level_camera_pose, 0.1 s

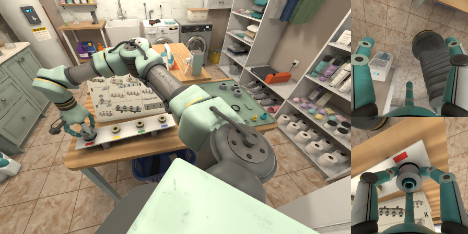R -378 466 370, 0 100 0, -78 0 63, 48, tips 0 -32 147, 27 15 147, -28 16 147. L -437 295 75, 0 100 0, 51 0 86, 142, tips 0 82 147, 71 -41 147, -71 -41 147. Base. Head -59 45. Camera 557, 0 71 71, 100 0 0
R405616343500600500422500563048t500500500i500500500m500500500 L391574269500600500551500586142t500500500i500500500m500500500 B500500500 E500500

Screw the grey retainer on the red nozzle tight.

R405617343500600500422500563031t500512496i490494496m511494496
